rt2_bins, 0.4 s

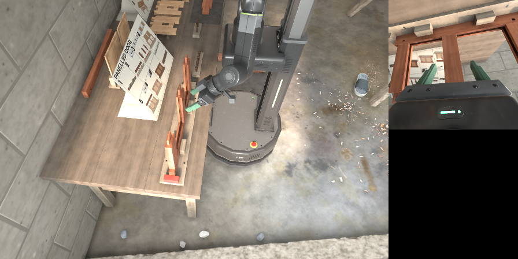R 279 454 974, 69 -2 -73, 8 99 6, 84. Base. Camera 173 1164 1849, 8 -55 -83, -99 -11 -2

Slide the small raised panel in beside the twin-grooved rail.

0 157 118 193 147 145 92 84 128 128 128
